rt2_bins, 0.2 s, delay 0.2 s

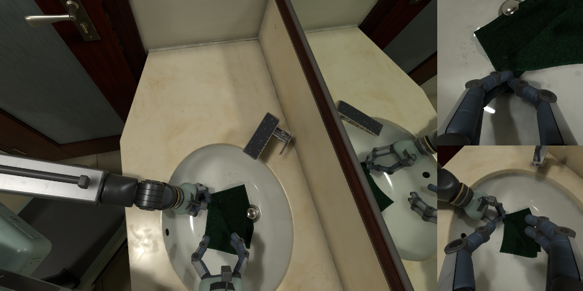R 349 -600 846, 67 42 -62, 53 -85 0, 50, tips 0 -34 146, 12 33 147, -12 33 147. L 424 -502 685, 32 -40 -86, -94 -25 -24, 0, tips 0 4 142, 12 -3 143, -12 -9 146. Camera 346 -554 1451, 32 14 -94, 54 -84 6

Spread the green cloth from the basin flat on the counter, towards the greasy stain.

0 128 128 128 128 128 128 154 128 128 128 128 128 128 128 128 128 128 128 134 128 128 128 255 128 128 128 128 129 128 128 128 128
